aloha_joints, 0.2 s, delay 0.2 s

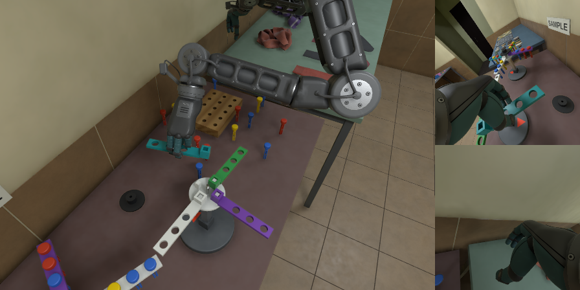R joints -30 12 -28 135 -41 -97 77, 282 -210 248, 0 0 -100, 57 -82 0, 60, tips 15 9 124, 21 84 125, 4 84 125, -12 85 122. L joints -41 23 22 134 -6 -97 93, 235 500 266, 6 0 -100, 11 -99 1, 22, tips 16 -30 123, 23 -67 125, 6 -67 124, -11 -43 56. Torso joints 571. Base. Camera 3 931 797, 19 -65 -74, -95 -30 2
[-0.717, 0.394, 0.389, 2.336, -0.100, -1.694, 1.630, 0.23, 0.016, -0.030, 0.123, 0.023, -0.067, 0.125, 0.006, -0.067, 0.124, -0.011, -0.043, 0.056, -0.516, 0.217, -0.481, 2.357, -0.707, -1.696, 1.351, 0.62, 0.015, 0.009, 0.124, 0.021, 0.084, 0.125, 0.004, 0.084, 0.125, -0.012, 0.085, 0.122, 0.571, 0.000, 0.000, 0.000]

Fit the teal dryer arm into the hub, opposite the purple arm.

[-0.916, 0.449, 0.536, 2.323, 0.060, -1.355, 1.439, 0.07, 0.017, -0.051, 0.116, 0.022, -0.057, 0.122, 0.006, -0.058, 0.121, -0.011, -0.043, 0.056, -0.516, 0.217, -0.482, 2.355, -0.708, -1.695, 1.352, 0.62, 0.015, 0.009, 0.124, 0.021, 0.084, 0.125, 0.004, 0.085, 0.125, -0.013, 0.085, 0.122, 0.571, 0.000, 0.000, 0.000]
